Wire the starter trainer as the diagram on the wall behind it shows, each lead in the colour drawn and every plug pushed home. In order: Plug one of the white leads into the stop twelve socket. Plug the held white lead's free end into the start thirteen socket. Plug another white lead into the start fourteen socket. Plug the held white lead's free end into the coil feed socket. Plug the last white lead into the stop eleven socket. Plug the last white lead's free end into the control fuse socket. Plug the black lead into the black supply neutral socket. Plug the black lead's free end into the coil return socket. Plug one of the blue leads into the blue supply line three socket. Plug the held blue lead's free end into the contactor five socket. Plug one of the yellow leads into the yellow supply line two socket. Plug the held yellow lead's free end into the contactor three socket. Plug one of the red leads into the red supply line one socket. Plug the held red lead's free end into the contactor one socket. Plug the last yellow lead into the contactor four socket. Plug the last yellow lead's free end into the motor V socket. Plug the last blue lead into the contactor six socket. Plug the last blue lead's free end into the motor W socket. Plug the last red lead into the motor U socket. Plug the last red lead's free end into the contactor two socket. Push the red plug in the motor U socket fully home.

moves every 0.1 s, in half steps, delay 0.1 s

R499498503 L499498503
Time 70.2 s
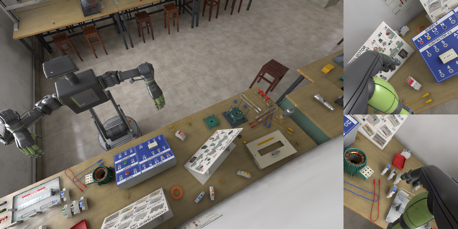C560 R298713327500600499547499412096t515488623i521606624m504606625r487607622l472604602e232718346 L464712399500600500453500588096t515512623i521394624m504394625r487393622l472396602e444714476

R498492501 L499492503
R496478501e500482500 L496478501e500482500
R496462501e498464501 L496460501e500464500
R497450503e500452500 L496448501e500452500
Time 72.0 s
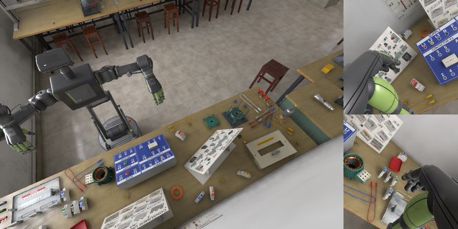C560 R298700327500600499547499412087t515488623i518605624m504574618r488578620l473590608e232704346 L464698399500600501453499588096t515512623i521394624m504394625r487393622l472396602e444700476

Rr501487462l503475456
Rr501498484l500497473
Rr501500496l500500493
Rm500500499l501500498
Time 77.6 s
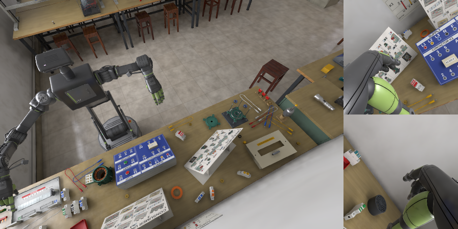C560 R274739258492590457554468422072t515488623i515605624m506544574r490540566l479539559e227737353 L464698399500600501453499588096t515512623i521394624m504394625r487393622l472396602e444700476

R477558536546516485500e504508500
R481548535539514490500e503506501
R484542532533512492500
R487534528529510493500
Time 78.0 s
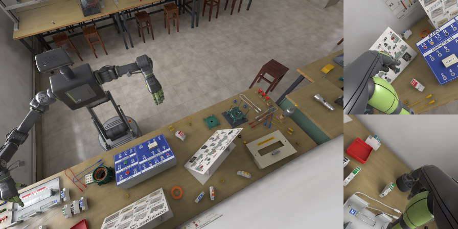C560 R271751267498599487542489410072t515488623i515605624m506544574r490540566l479539559e227738353 L464698399500600501453499588096t515512623i521394624m504394625r487393622l472396602e444700476

R490522523524508495500
R492514518516506496500
R495508510508504499500
R498502505
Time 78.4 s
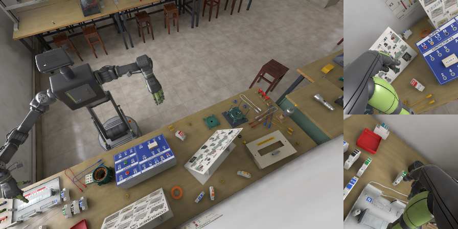C560 R269755271500600499538500407072t515488623i515605624m506544574r490540566l479539559e227738353 L464698399500600501453499588096t515512623i521394624m504394625r487393622l472396602e444700476

R499498503502500499500
hold
hold
hold
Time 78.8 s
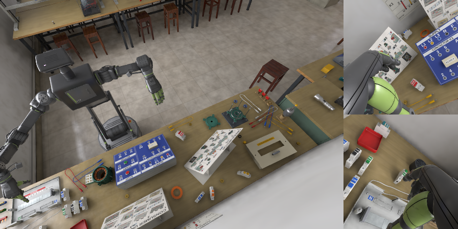C560 R269755271500600500538500407072t515488623i515605624m506544574r490540566l479539559e227738353 L464698399500600501453499588096t515512623i521394624m504394625r487393622l472396602e444700476

hold
hold
R499496503
hold
R499496503
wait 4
Rt500506502i500488502 L470506488503520492500t500494501i500506501m500507500r500507500l500505503
Rt500512501i500483498 L442512471508540486500t500489501i500512501m500512500r500512500l500509505
Ri500484496 L428514463507548485500t500488501i500514501m500512500r500512500l501509504
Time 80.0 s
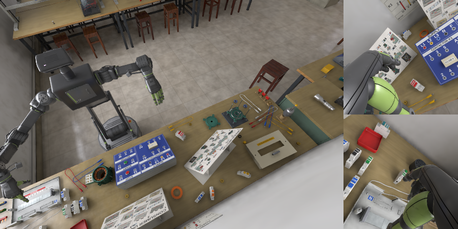C560 R269755271500600500538500407066t515490624i515598625m506544574r490540566l479539559e227738353 L460699397504600502461499592096t515509624i521398625m504398625r487397622l472398604e444700474

Rt500511499i500487487 L428514463507550485500t500487500i500512500m500512500r500512500l501510504
R499498503t500509495i501488485 L430516467508550486500t500488500i500511500m500512500r500512500l500508503
Rt500511488i501490488 L430514469506550487500t500488500i500511500m500512500r500512500l500516502
Rt500512484i501490495 L432516468504550488500t500487500i500511500m500512500r500512500l500514501
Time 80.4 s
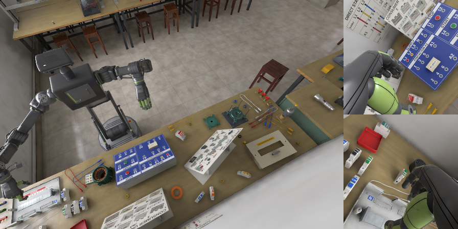C560 R269755271500600500538500407040t515506622i516578610m506544574r490540566l479539559e227738353 L445702388516599505497496600063t515493624i521415626m504414625r488413622l472411609e444700468

Rt500510487i501491499 L432516468502550489500t500489500i500512500m500512500r500512500l500511500
Rt501512493i501493500 L432516466500550489500t500490500i500512500m500512500r500512500l500510499e498496473
Ri501495500 L432514466500550489500t500491500i500506500m500507500r500507500l500504500e498496471
Rt501510499i500498500 L430514469498550490500t500493500i500505500m500505500r500505500l500504500
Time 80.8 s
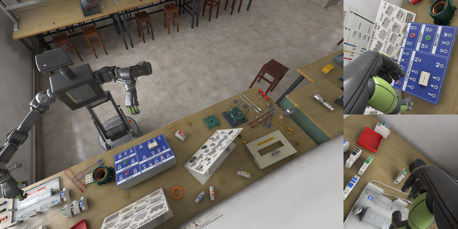C560 R269755271500600500538500407020t516520607i517568608m506544574r490540566l479539559e227738353 L431706380526596498534493594035t515479624i521429626m504429625r488428622l472428609e444699462

Rt500502499i501495498m500500499r500500499l500500499 L430516469497550493500t500497500i500503500m500504500r500503500l500502500
Rt500499500i500498500m500499500l500500501 L433516470495550493500t500498499i500503499m500501499
Rt501501500m500500501l500500501 L432516468493552494500t501489497i500508498m500504499
Rt501503500m500500501 L432516468492552495500t500496499i500503499m500501499r500501500
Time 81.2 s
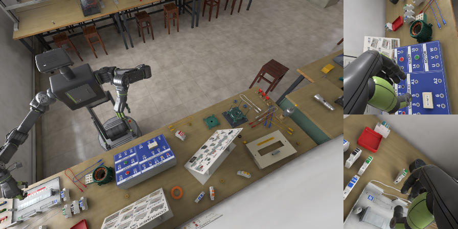C560 R269755271500600500538500407014t517524606i518564607m506543574r491540566l479539560e227738353 L417709372530594486565491575026t515474624i521434625m504432625r488432622l472430609e443701453

Rt501505500 L432516468492550497500t501490498i500505499m500503500
Rt500506498i501493497m500500499l500500498 L432516468490550497500t499505502i500496501m500499501
Rt500502500i500499500m500501500r500500501l500500499 L432516468487550499500e491516459
Ri500501500m500501500 L432518468485548501500e490518461
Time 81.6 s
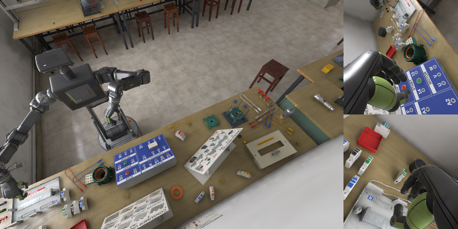C560 R269755271500600500538500407007t518530606i518562607m506543574r491540566l479539559e227738353 L402713363524592469589492546018t515469623i521436625m504434625r488433622l472430609e441704443

Rm500500501 L434518467484548502500
L434520467482548503500
L432516468480548503500
L432518466479546506500
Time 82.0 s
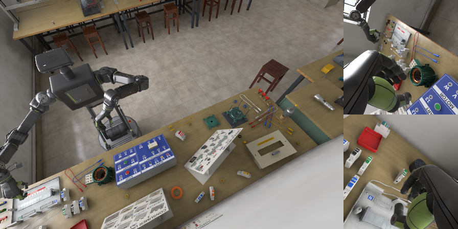C560 R269755271500600500538500407009t517530606i518564607m506544575r491540566l478539559e227738353 L386717355509587452599497512024t515473625i521434625m504433625r488433622l472430609e438710433

L439516468479542508500
L463510482487528505500
L488502496
hold
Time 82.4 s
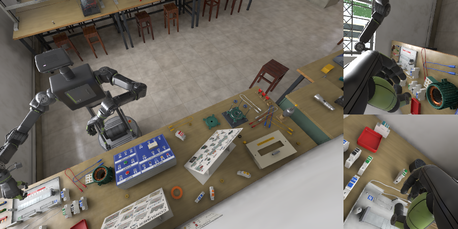C560 R269755271500600500538500407009t517530606i518564607m506544575r491540566l478539559e227738353 L375720348492581442599500486024t515473625i521434625m504433625r488433622l472430609e435715427

hold
hold
L501498502
L501496502
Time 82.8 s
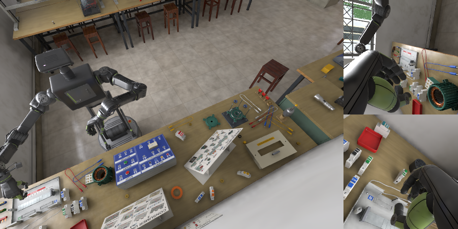C560 R269755271500600500538500407009t517530606i518564607m506544575r491540566l478539559e227738353 L375720348492581442599500486024t515473625i521434625m504433625r488433622l472430609e435715427

L501496504
hold
hold
B500498501
B501492503
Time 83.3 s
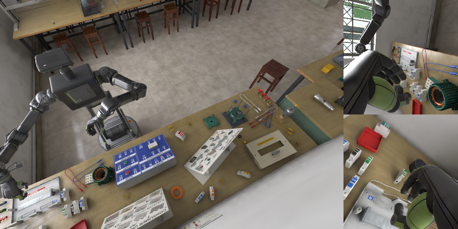C560 R269755271500600500538500407009t517530606i518564607m506544575r491540566l478539559e227738353 L375720349492581442599500487024t515473625i521434625m504433625r488433622l472430609e435715427

B502484505
B504475508
B505466511
B506458514
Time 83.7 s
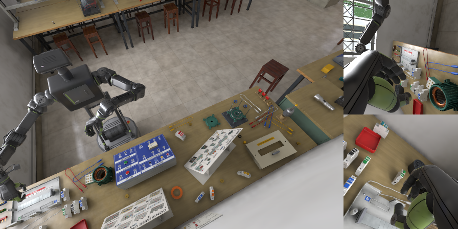C560 R266755266500600500540500408009t517530606i518564607m506544575r491540566l478539559e221738345 L371720346493581442599500488024t515473625i521434625m504433625r488433622l472430609e427715424

B507453516
B507448518
B508444519
B509442519
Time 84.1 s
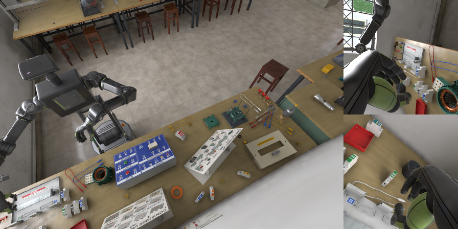C560 R258755251500600500544500410009t517530606i518564607m506544575r491540566l478539559e209738327 L359720335496581442600500493024t515473625i521434625m504433625r488433622l472430609e410715416

B509440520
B508440520
B508441520
B508444518
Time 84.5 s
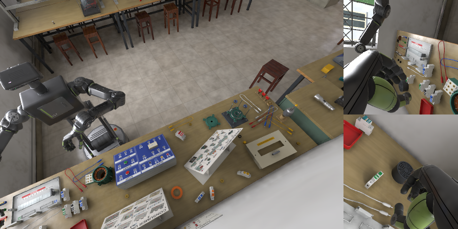C560 R249755232500600501549500413009t517530606i518564607m506544575r491540566l478539559e195738305 L345720322500581442600500499024t515473625i521434625m504433625r488433622l472430609e392715407

B508449517
B507454516
B506460514
B504467511
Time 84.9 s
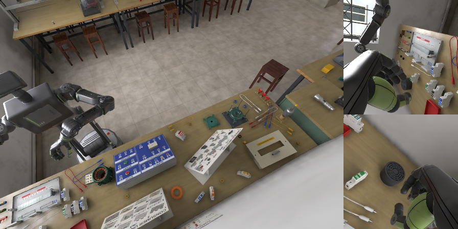C560 R243755216500600501554500416009t517530606i518564607m506544575r491540566l478539559e186738288 L334720311503581442600500504024t515473625i521434625m504433625r488433622l472430609e377715399

B503475508
B502484505
B501493503
hold
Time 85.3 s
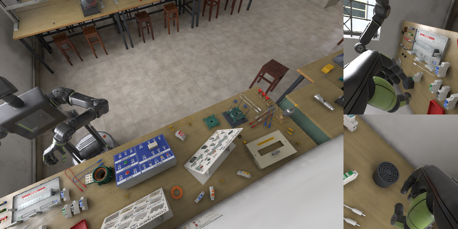C560 R240755209500600501555500417009t517530606i518564607m506544575r491540566l478539559e183738281 L329720306504581442600500506024t515473625i521434625m504433625r488433622l472430609e372715395

hold
hold
hold
hold
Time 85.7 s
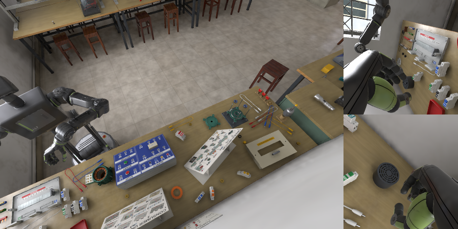C560 R241755209500600500556500417009t517530606i518564607m506544575r491540566l478539559e183738281 L330720307504581442600500507024t515473625i521434625m504433625r488433622l472430609e372715395

hold
hold
hold
R498540507
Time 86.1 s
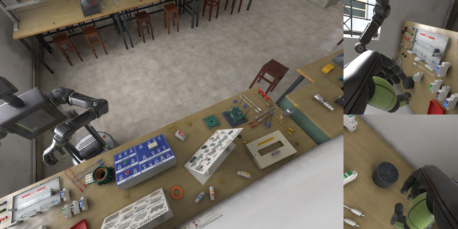C560 R240755209500600501556500417009t517530606i518564607m506544575r491540566l478539559e183738281 L329720306504581442600500507024t515473625i521434625m504433625r488433622l472430609e372715395

R495586508
R493608509
R493606509
R497604508
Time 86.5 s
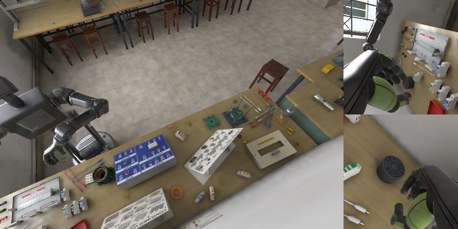C560 R239773210500600501556500417009t517530606i518564607m506544575r491540566l478539559e178745286 L329720306504581442600500507024t515473625i521434625m504433625r488433622l472430609e372715395

R498604507498500501500
R498604507
R498598505
R499558503
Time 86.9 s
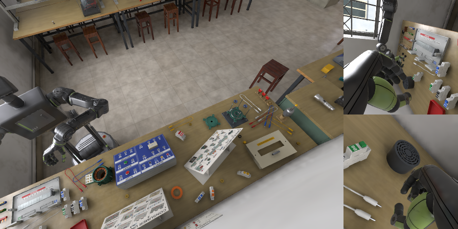C560 R239796211500600500556500417009t517530606i518564607m506544575r491540566l478539559e179753291 L329720306504581442600500507024t515473625i521434625m504433625r488433622l472430609e372715395

R499518503 L499498503
hold
hold
hold
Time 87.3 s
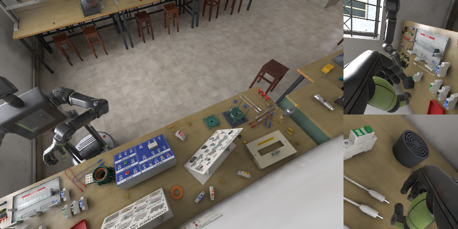C560 R238801211500600500556500417009t517530606i518564607m506544575r491540566l478539559e179754291 L329720306504581442600500507024t515473625i521434625m504433625r488433622l472430609e372715395

R501496502
R503496501
R503496503
hold
hold
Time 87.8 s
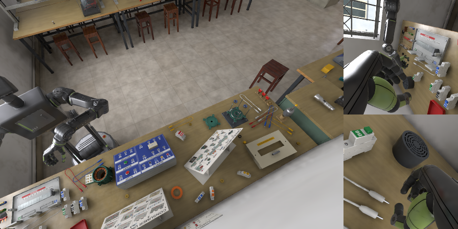C560 R239801211500600500556500417009t517530606i518564607m506544575r491540566l478539559e179754291 L329720306504581442600500507024t515473625i521434625m504433625r488433622l472430609e372715395

hold
R489528493
R480556486500502500500
R486556490
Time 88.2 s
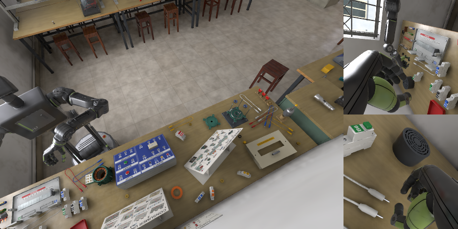C560 R237807210500600500555500417009t517530606i518564607m506544575r491540566l478539559e180756292 L329720306504581442600500507024t515473625i521434625m504433625r488433622l472430609e372715395

R496534500
R510518509
R518508514
R523502517
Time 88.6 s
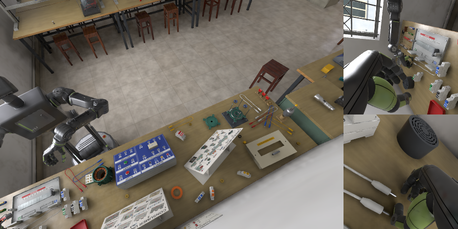C560 R238813210500600500555500417009t517530606i518564607m506544575r491540566l478539559e182758292 L329720306504581442600500507024t515473625i521434625m504433625r488433622l472430609e372715395

R525500521
R527500520
R524498519
R516498513
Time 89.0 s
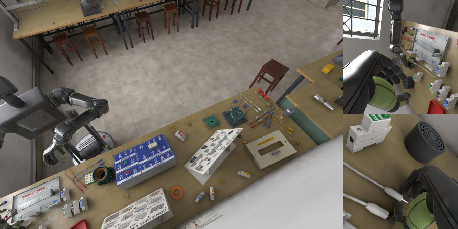C560 R243813214500600500555500417009t517530606i518564607m506544575r491540566l478539559e183760293 L329720306504581442600500507024t515473625i521434625m504433625r488433622l472430609e372715395

Rt500499500
hold
hold
hold
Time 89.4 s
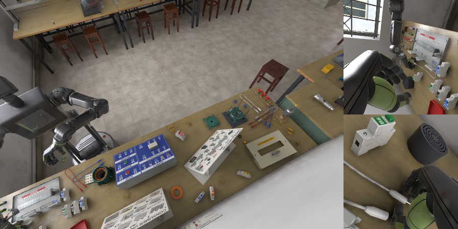C560 R244814214500600500555500417010t517529606i518564607m506544575r491540566l478539559e183760293 L329720306504581442600500507024t515473625i521434625m504433625r488433622l472430609e372715395

hold
hold
R499498503
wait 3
R499502503
R499506503t501500501i500500501
hold
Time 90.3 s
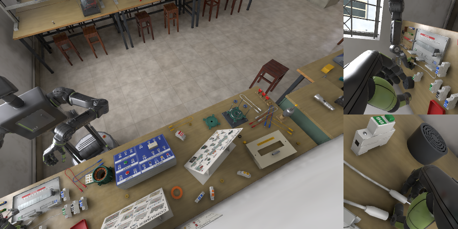C560 R244814214500600500555500417010t518529606i518564607m506544575r491540566l478539559e183760293 L329720306504581442600500507024t515473625i521434625m504433625r488433622l472430609e372715395

hold
Ri499500501
hold
Rt500505501i500495501
Rt500505500
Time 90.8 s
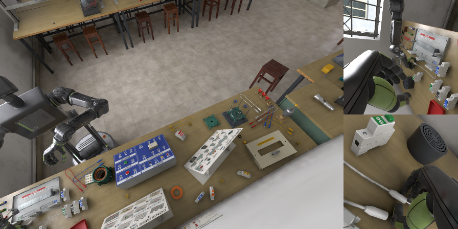C560 R244814214500600500555500417009t518529606i518564608m506543575r491540566l478539559e183760293 L329720306504581442600500507024t515473625i521434625m504433625r488433622l472430609e372715395

Ri501495500
Ri501495500
Ri501495500
Ri500498500
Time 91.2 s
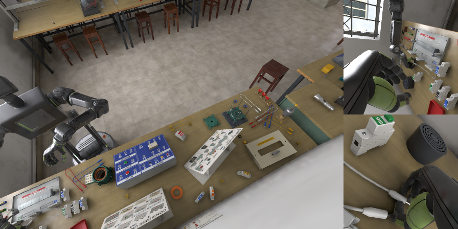C560 R244814214500600500555500417002t518534606i519558608m506543575r491540566l479539559e183760293 L329720306504581442600500507024t515473625i521434625m504433625r488433622l472430609e372715395

Rt500500499i500499499m500500499r500500499
Rt500502498i500497498m500500497r500500497l500500498
Rt501504498i501496498l501500497
Rm500500497r500500497
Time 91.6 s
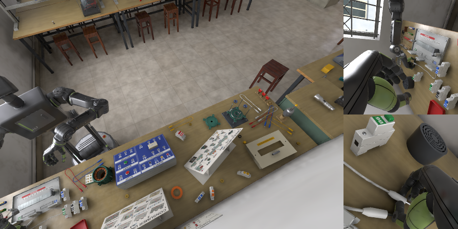C560 R244814214500600500555500417001t518534605i519557606m506544573r491540565l478539558e183760293 L329720306504581442600500507024t515473625i521434625m504433625r488433622l472430609e372715395

R500504504t501504499i501495499m500500497r499500497l501501497
Rm500500497
Rt500505499i500495499m500500497r500500497l500500498
Rt500505498i500495498m500500497r500500497l500500498
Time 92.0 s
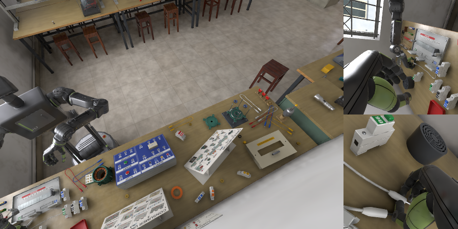C560 R244814214500600500555499417000t518535605i519557607m506544569r490540561l479540555e183760293 L329720306504581442600500507024t515473625i521434625m504433625r488433622l472430609e372715395

hold
Ri501494498m500500497r500501497l500501498
hold
R500496504t501508497i501492497m500500497
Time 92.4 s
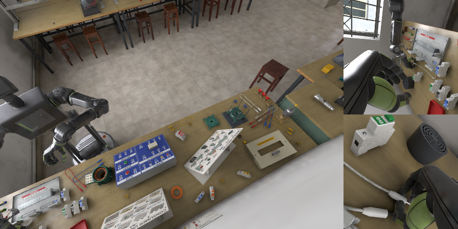C560 R244814214500600500555499417000t518535605i519556607m506544566r490541558l479540552e183760293 L329720306504581442600500507024t515473625i521434625m504433625r488433622l472430609e372715395

R500476504500500500500t501510496i502491496m500501498r500501499l500501499
R499446503500502496500t501510495
R498414501503504490500t501511495i502490495m500501499r499501499
R499392503505504485500r499501499
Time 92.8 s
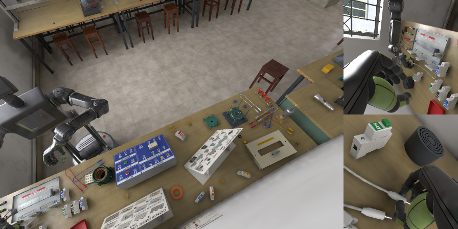C560 R244807214502600500554499416000t517536605i520556608m506545563r490542557l478542551e180757293 L329720306504581442600500507024t515473625i521434625m504433625r488433622l472430609e372715395

R499374503504504483500
R499366503506506481500
R497360503507506480500
R498360505509506479500
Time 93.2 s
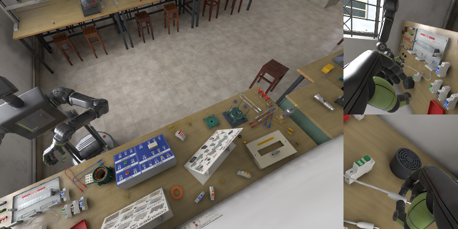C560 R244780214515599504550495414000t517536606i519556608m506545563r490542556l478542551e176749289 L329720306504581442600500507024t515473625i521434625m504433625r488433622l472430609e372715395

R498360505509506477500
R498360505508506476500
R498360507508508476500
R501360508510508475500
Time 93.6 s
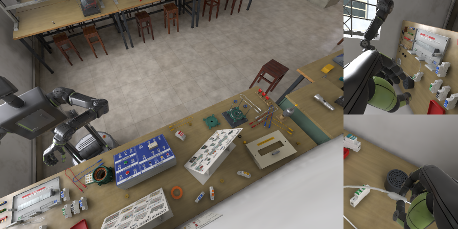C560 R244751214532594508545493411000t517536606i519556608m506545563r490542556l478542551e177741285 L329720306504581442600500507024t515473625i521434625m504433625r488433622l472430609e372715395

R504362511510508475500
R508364514509508473500
R513366518508508471500
R518368525510508470500
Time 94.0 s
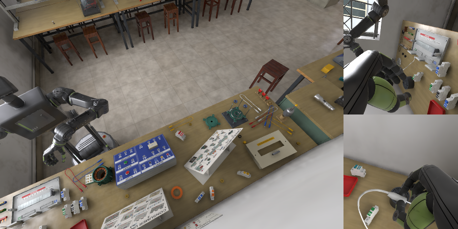C560 R246721216550586512537491407000t517536606i519556608m506545563r490542556l478542551e183732279 L329720306504581442600500507024t515473625i521434625m504433625r488433622l472430609e372715395

R527372532510508470500t503510495i502489493r500501500
R537376542510510470500
R547386551511510468500
R557396560511510468500
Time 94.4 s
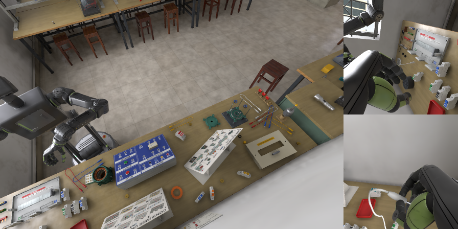C560 R253694223569572513528491404000t518536606i519556608m506545563r490543556l478542551e191724275 L329720306504581442600500507024t515473625i521434625m504433625r488433622l472430609e372715395

R568408566510508470500
R576418576509508473500
R584430581508508476500
R588440586508506476500
